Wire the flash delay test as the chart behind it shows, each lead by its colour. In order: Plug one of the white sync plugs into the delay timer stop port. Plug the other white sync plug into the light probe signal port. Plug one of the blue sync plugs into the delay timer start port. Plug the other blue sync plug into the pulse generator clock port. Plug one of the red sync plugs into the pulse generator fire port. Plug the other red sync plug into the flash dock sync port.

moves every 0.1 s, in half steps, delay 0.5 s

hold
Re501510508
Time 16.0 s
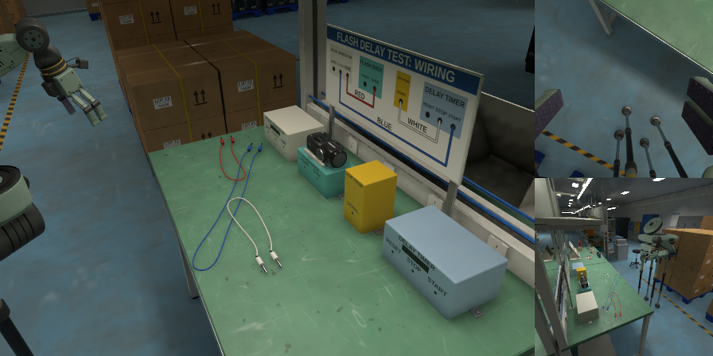C533 R367609511515597521580500441120e287591458

Re504522520
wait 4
B508498492
B523495478
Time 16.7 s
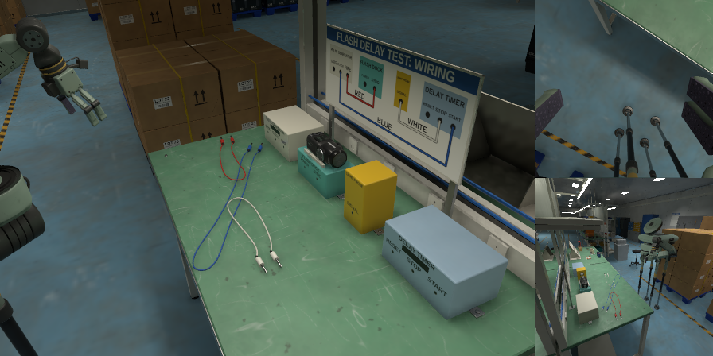C533 R367609511515597521580500441120e288593460

B537492463
B547489454
B548488453
B542490459
B530493470
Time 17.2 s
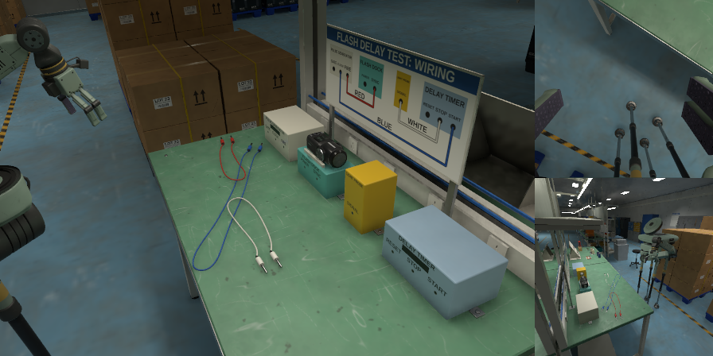C533 R370609511516597521579500439120e294594463

B514497486
hold
hold
hold
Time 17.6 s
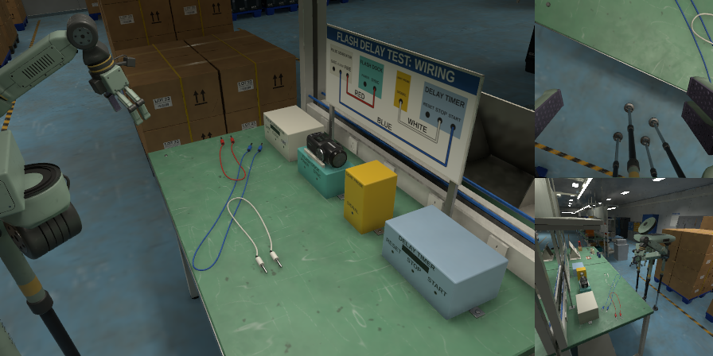C533 R404610509518597519572500430120e318594470

hold
hold
hold
R509500496499506498460
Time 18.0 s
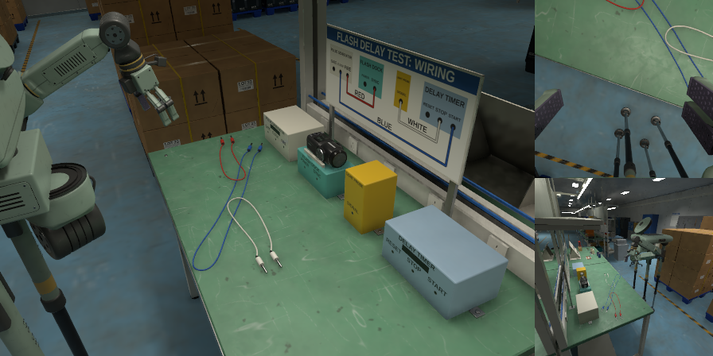C533 R419609506518597518568501426120e332593472

R519502493498512494460
R528504489497518493460
R533508487498524490460
R540512486500526489460
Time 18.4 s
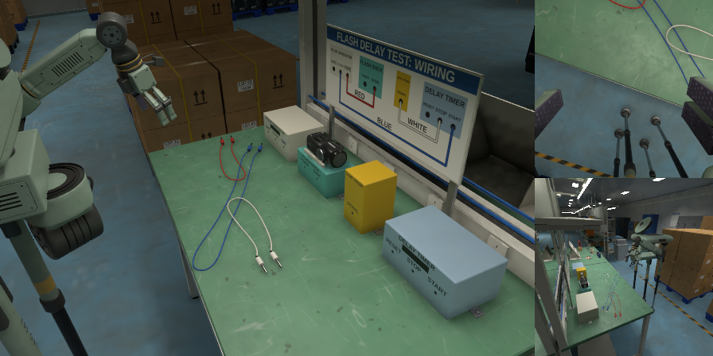C533 R418609506519597518568500426120e331594472

R542514485501526491460
R545516482501530493460
R547520479503532492460
R551524477505532491460
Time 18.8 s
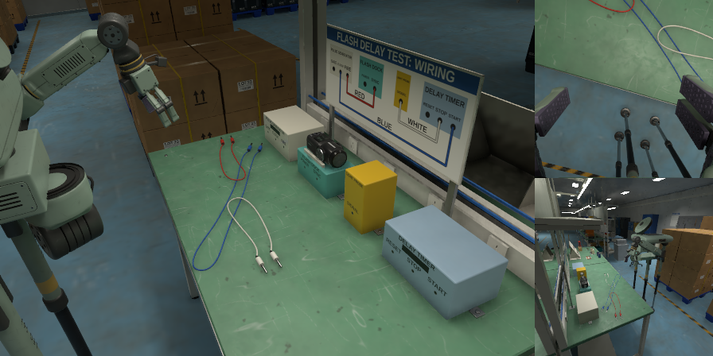C533 R423610504525596514559497419102e333598475

R552526475508532493466
R555526471509534494500
R557528470511534496500
R561534465511534496500
